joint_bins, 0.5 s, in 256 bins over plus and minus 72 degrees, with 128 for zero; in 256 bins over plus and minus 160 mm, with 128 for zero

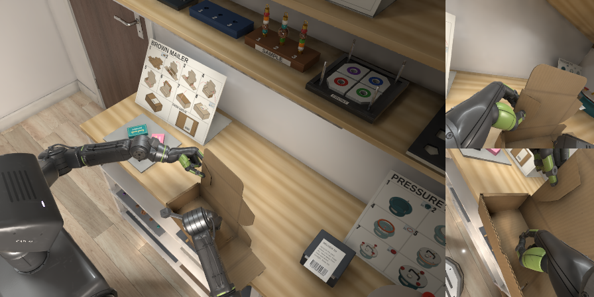R joints 43 26 -55 115 36 -93 37, 418 -50 823, -16 -8 -98, 88 44 -18, 0, tips 32 78 94, 28 110 121, 5 40 64, -10 37 59, -22 37 55. L joints 43 44 -49 104 68 -32 59, 534 60 942, 1 -86 -50, -100 3 -8, 0, tips 15 -42 122, 23 -58 125, 6 -56 124, -10 -43 56, -22 -41 51. Torso joints 378. Base. Camera 73 -474 1876, 47 46 -75, 70 -72 0

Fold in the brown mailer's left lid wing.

128 128 128 128 128 128 128 0 128 128 128 129 127 129 128 128 128 128 128 128 128 128 128 128 130 129 129 130 129 127 13 125 142 134 129 118 131 130 120 131 128 128 128 128 128 128 128 128 128 128
